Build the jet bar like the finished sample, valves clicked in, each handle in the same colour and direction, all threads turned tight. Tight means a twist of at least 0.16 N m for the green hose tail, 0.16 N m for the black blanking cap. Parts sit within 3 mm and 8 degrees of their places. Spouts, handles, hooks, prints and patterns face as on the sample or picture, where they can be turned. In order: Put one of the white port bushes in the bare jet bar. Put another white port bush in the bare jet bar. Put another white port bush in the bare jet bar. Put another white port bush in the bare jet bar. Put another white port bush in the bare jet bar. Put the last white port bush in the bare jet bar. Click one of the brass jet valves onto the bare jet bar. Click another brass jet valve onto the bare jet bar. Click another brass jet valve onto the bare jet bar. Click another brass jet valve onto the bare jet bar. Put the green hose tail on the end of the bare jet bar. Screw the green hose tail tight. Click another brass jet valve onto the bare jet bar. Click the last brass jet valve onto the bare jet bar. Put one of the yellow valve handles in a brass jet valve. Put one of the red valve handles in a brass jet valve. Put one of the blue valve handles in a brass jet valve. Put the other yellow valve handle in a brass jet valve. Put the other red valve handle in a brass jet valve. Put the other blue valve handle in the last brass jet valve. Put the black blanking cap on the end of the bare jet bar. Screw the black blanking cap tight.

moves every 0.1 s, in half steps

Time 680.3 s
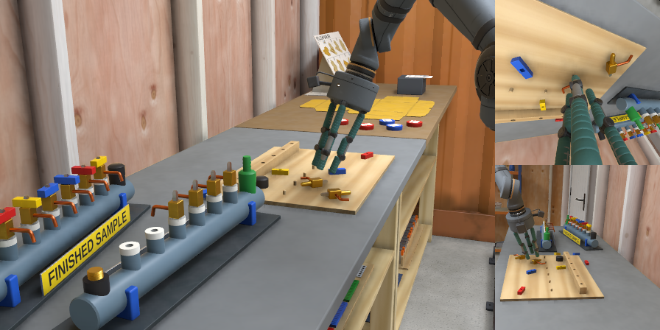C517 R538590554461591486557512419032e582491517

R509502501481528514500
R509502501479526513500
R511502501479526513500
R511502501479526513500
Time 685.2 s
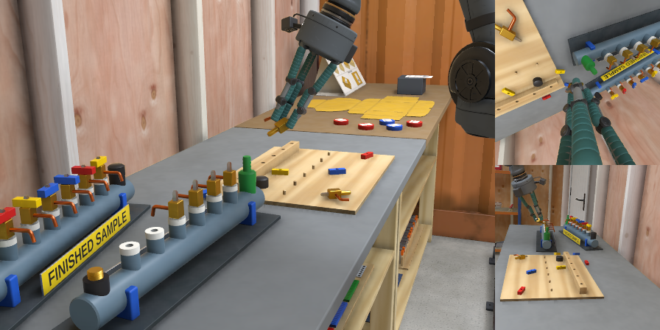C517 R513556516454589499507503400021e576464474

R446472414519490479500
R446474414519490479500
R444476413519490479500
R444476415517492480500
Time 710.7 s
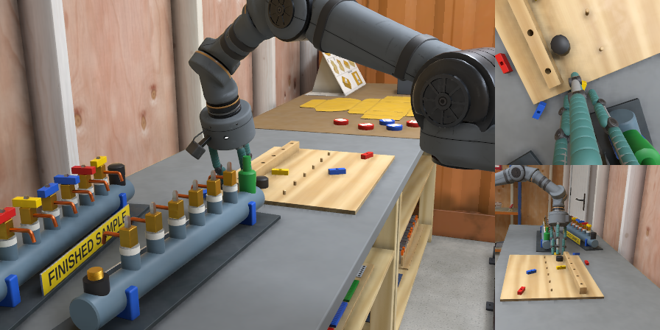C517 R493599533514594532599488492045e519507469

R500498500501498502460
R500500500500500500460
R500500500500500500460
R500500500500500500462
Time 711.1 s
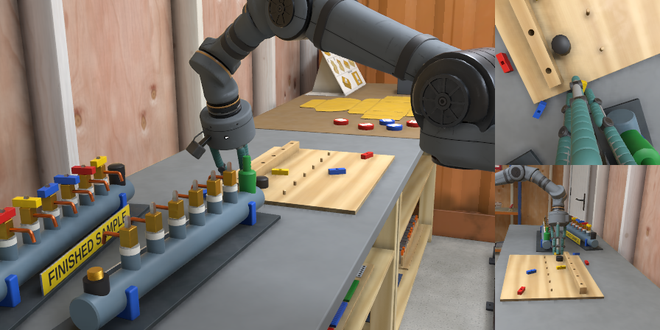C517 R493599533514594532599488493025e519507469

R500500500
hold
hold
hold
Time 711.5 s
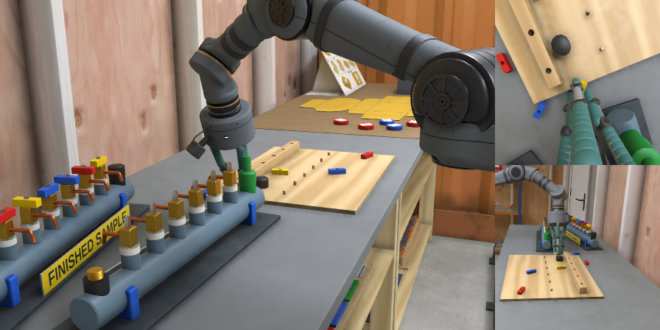C517 R493599533514594532599488492022e519507469

hold
hold
R499478498500498500500
R498452494497496499500
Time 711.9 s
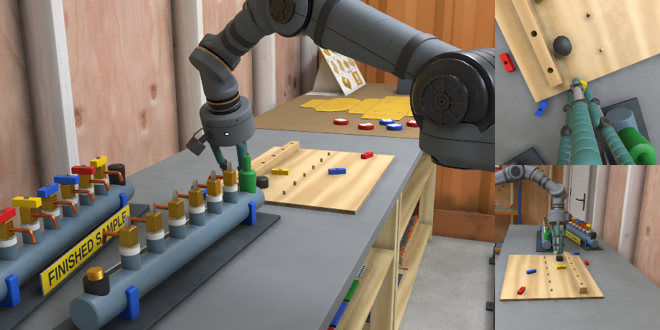C517 R493596533514594532599488494022e520506469

R493430477494492500500
R488418462491490499500
R483412451491488499500
R482412449491486499500
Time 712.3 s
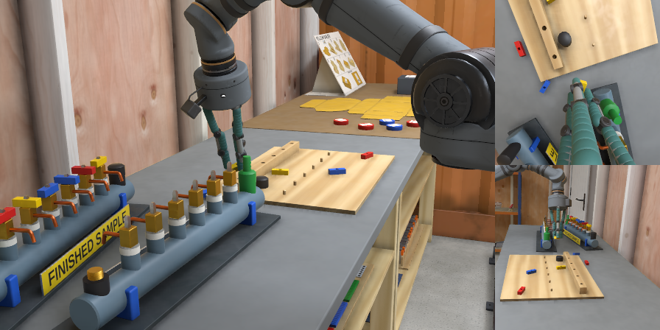C517 R490577524511595528599488503022e522495464

R481414445491486497500
R480416441491486497500
R477426432489486499500
R473438420489484499500
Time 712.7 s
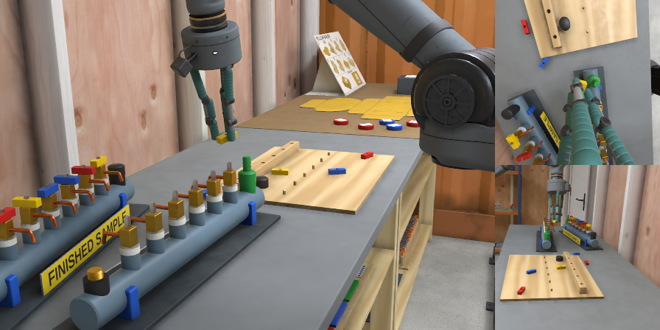C517 R485560510509597523598488514022e523487456

R469452413489484499500
R466468406489484497500
R465486400489484499500
R465498400489486499500
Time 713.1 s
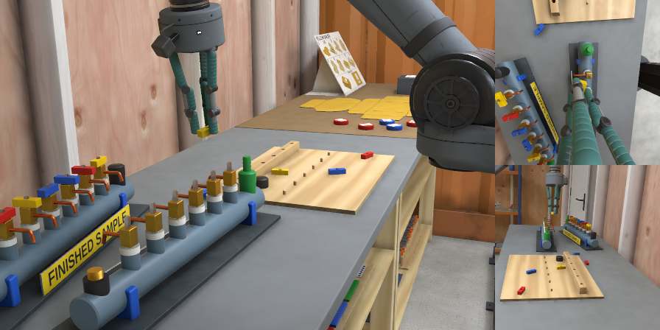C517 R478554490507598517596489527022e522481446

R467506401492486500500
R465514402492486500500
R467516401492486500500
R465514402490486501500
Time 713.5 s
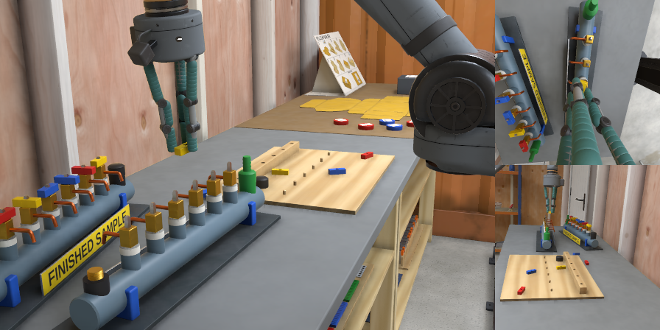C517 R471557468505599511592491538022e520477435

R465514400490486503500
R465514402492486502500
R467516401492486502500
R467516401492486502500
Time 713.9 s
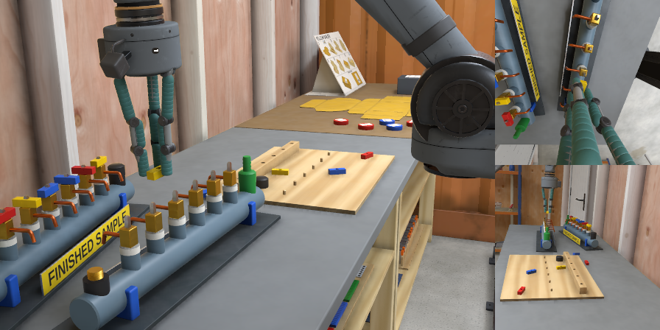C517 R463560446503600506587495548022e517476425

R466516404492486502500
R467516408492488502500
R475516428492490502500
R484512455494492502500
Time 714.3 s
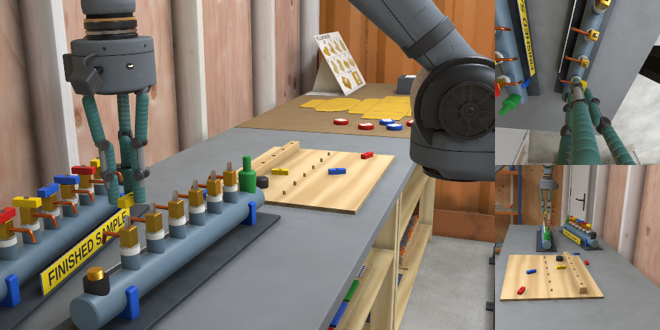C517 R457564428501600501583498556022e513477417

R492506480
hold
R499500498
hold
hold
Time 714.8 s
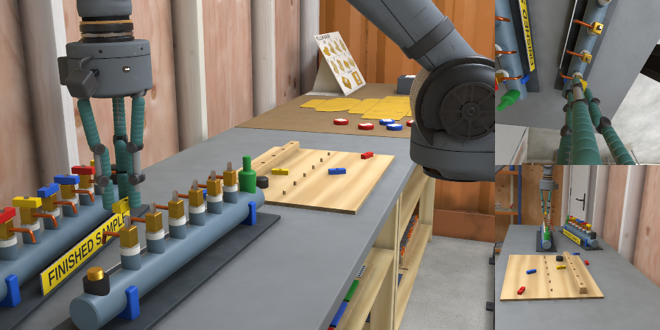C517 R456564426501600500582499557022e513477416

R501506502500502500500
R501510504499504503500
R501514502
R501514502
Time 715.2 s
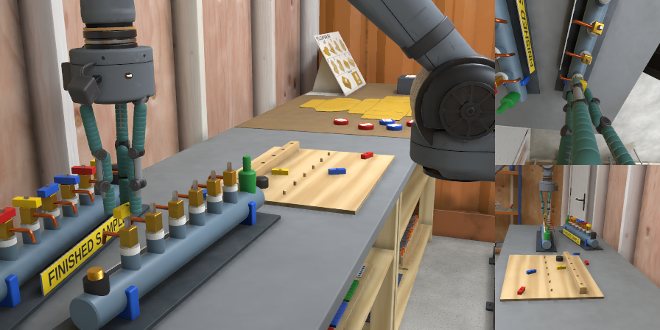C517 R457567427500600500583500555022e513477416

R500516500
R500514500
R500512500
hold
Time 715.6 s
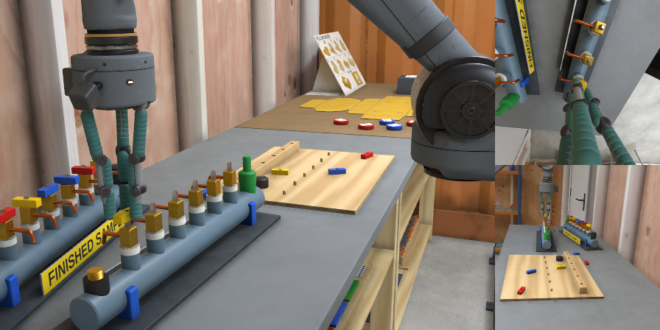C517 R457568426499600500583501555022e512477416

hold
hold
R500514500
R500522500
R500526500
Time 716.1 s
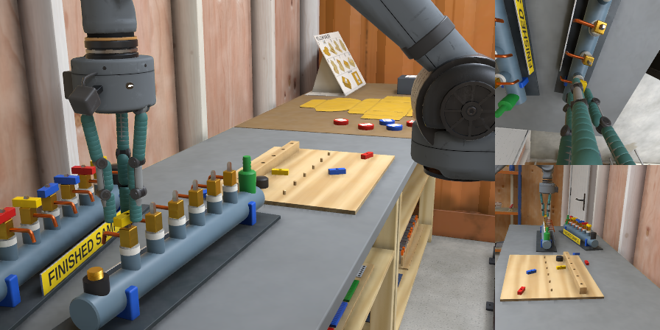C517 R456570426499600500583501555022e512478416

R500524500
R500522500
R500526500
hold
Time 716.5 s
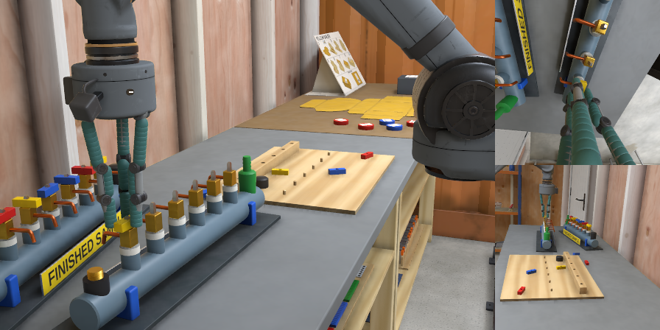C517 R456571426499600500583501555022e511478416

hold
R500520500
R500512500
R500504500
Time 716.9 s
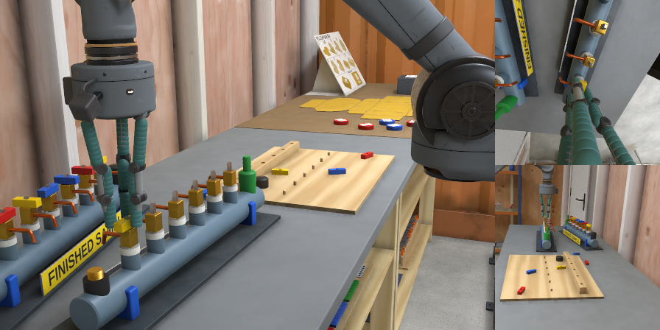C517 R456571426500600500583500555022e511478416

R500498500
hold
hold
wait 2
R500498500500500500511
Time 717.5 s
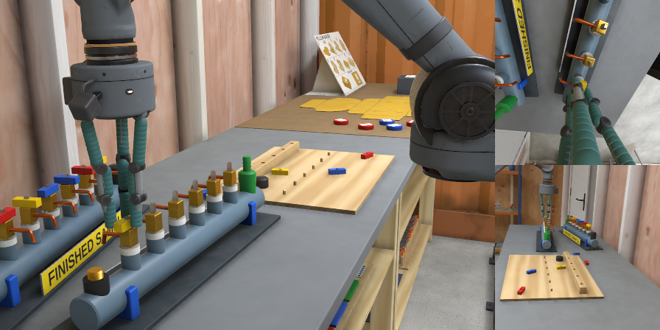C517 R456571426500600500583500555022e512478416

hold
hold
hold
hold
hold
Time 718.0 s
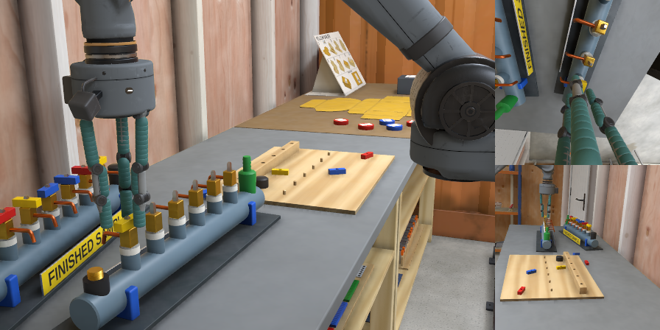C517 R456571426500600500583500555033e512478416

hold
hold
R504478505
R510458513500502500511
R531456540500504500500
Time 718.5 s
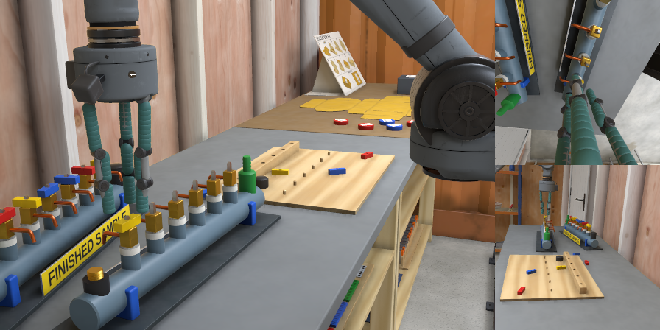C517 R458565429499600500584500555036e514476417

R552466566500504500500
R563476581499506498500
R564484583499506498500
R563494581499506498500
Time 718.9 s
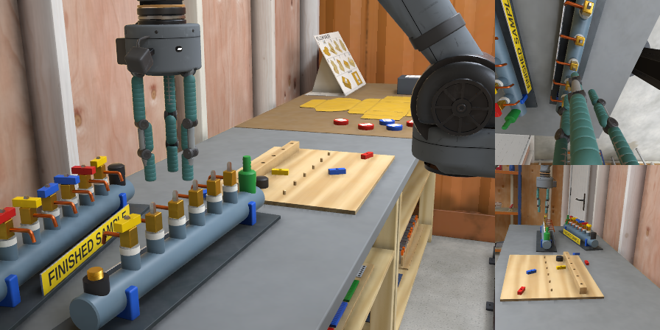C517 R472560446500600500586501551044e524471425

R565502582499506498500
R564508583500506500500
R564514583500506500500
R564518583502506499500
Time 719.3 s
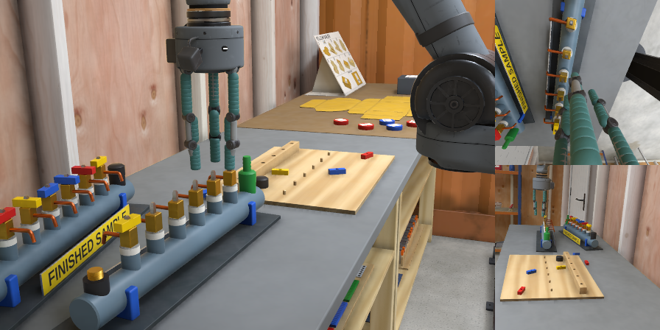C517 R486562465499600499588501547044e532469434

R564520583502506499500
R563522581499506498500
R563526581499506498500
R562530579502506499500
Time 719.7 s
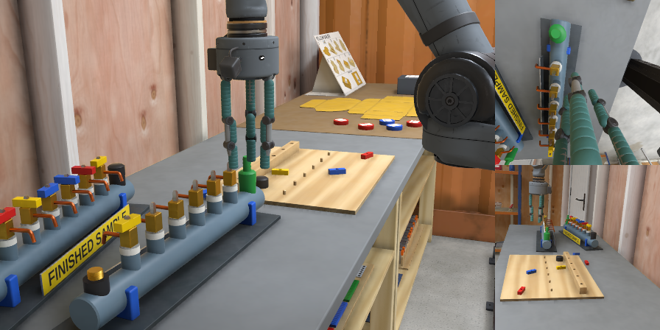C517 R500568483500600499590500543044e538470445

R562536577502506499500
R559544574500506500500
R551548570500506500500
R539540553502504499500
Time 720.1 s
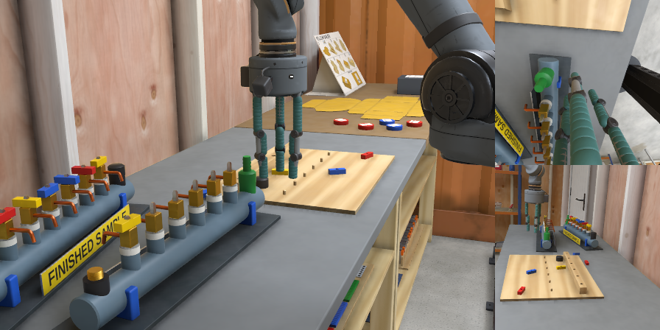C517 R512577499500600499592500539044e543474457

R525526534502504499500
R513512515
R504504505
hold
R500500500
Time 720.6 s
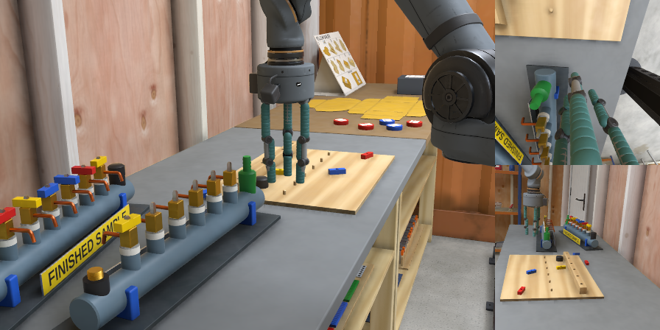C517 R514580502500600500593500538044e544476461

hold
hold
B500499500
B500494500
B500485500
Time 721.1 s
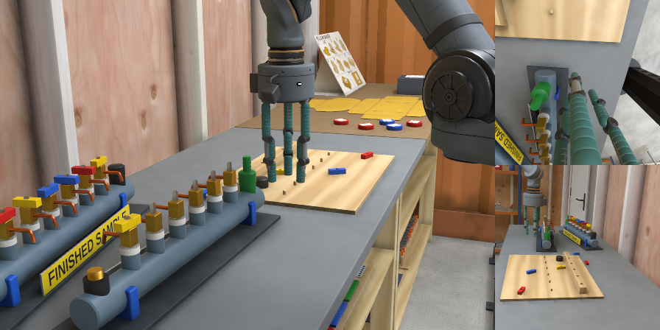C517 R515580503500600500593500538044e544476462

B501473500
B501463500
B500454500
B500447500
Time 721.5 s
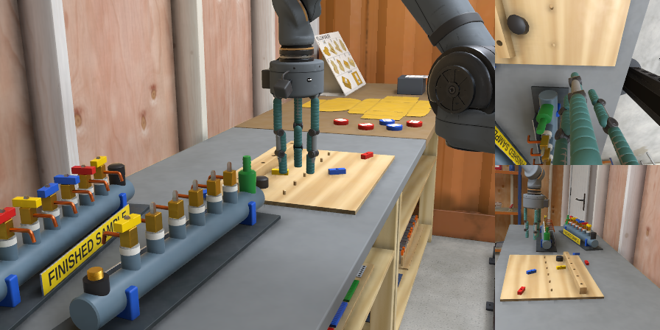C517 R522580519501600500593500538044e550476476

B500441500
B500437500
B500435500
B500435500
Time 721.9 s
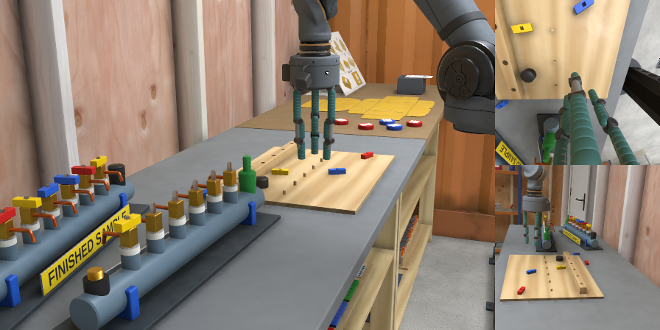C517 R533580545500600500593500538044e561476501

B501436500
B501439500
B500445500
B500452499
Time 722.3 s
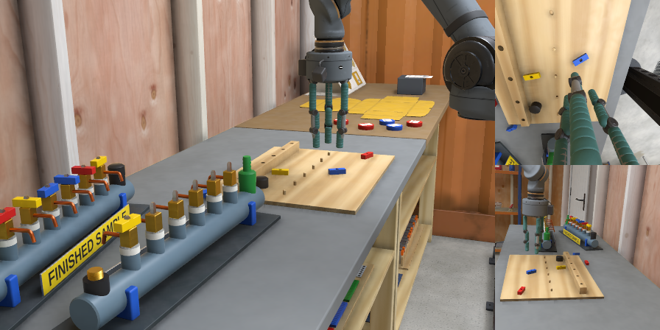C517 R543580569500600499593500538044e572476526

B500460499
B500469500
B500480501
B500491500
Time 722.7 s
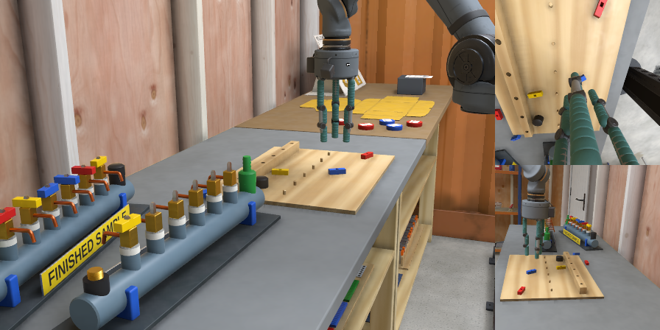C517 R548580581500600499593500538044e577476539

hold
hold
hold
hold
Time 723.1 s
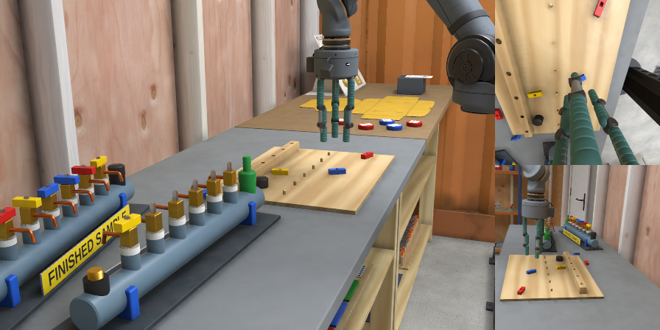C517 R548580580500600500593500538044e577476539

hold
hold
R514496517500502500500
R530496537
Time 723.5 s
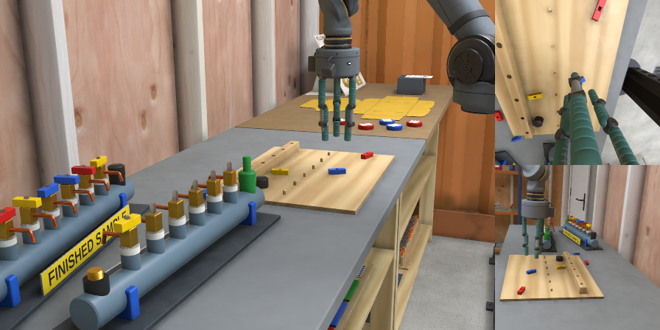C517 R550579583501600500593500537044e578476540

R545506557500504500500
R555516569500506500500
R559522574500506500500
R559524574501506502500
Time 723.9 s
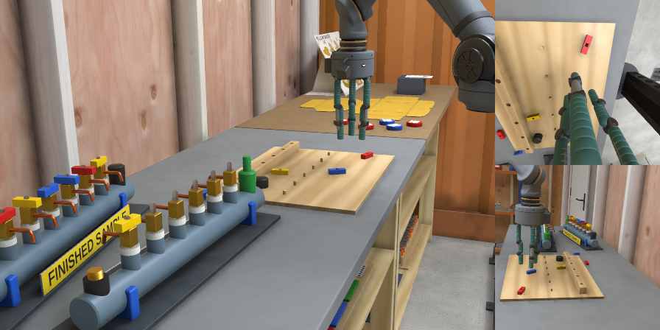C517 R562583598501600499594500533044e584481550

R558526572
R555526569502504499500
R541522550502504499500
R523518533
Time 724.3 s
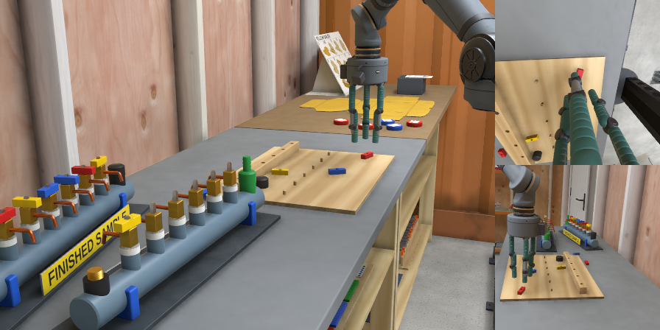C517 R572588610500600499595500531044e591488561

R511510515503502501500
hold
hold
hold
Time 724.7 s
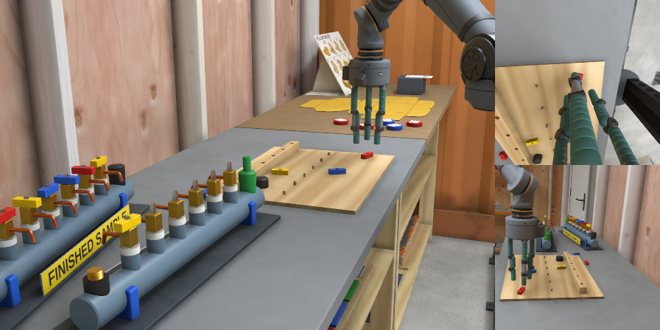C517 R573589612500600500595500530044e592489562

hold
hold
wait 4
R498512501499498498500
R497526503
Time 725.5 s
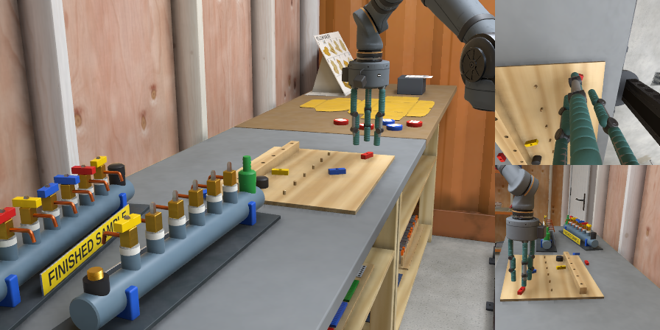C517 R573591612500600500595500531044e591490562

R497534503
R500534500
R502528499
R500522500
